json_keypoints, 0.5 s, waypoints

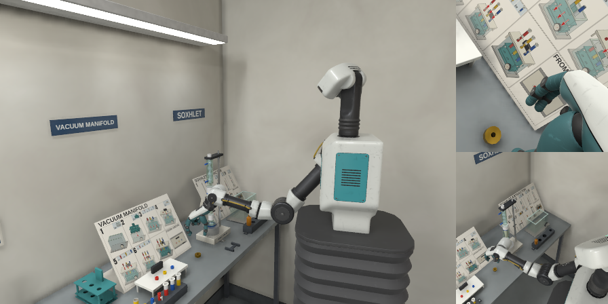R 617 -182 121, -1 0 -100, 99 17 -1, 56, tips 15 11 124, 23 82 125, 7 82 125, -10 40 66, -21 39 60. Base. Camera 90 1046 766, 28 -94 -19, -96 -29 -1
{"arm": {"points": [618.8, -181.5, 241.1, 580.2, -188.2, 121.5, 654.7, -175.8, 120.6], "thumb": [15.1, 11.3, 124.3], "index": [23.4, 81.8, 125.3], "middle": [6.8, 81.8, 124.7], "ring": [-10.0, 40.2, 65.7], "little": [-21.0, 38.8, 59.7]}, "base": [0.0, 0.0, 0.000]}

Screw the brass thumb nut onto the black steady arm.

{"arm": {"points": [615.2, -173.9, 167.1, 577.4, -180.7, 47.2, 651.9, -166.9, 46.9], "thumb": [15.1, 11.1, 124.3], "index": [23.4, 82.0, 125.3], "middle": [6.8, 82.0, 124.8], "ring": [-10.1, 40.1, 65.6], "little": [-20.7, 38.7, 59.7]}, "base": [0.2, 0.0, 0.000]}
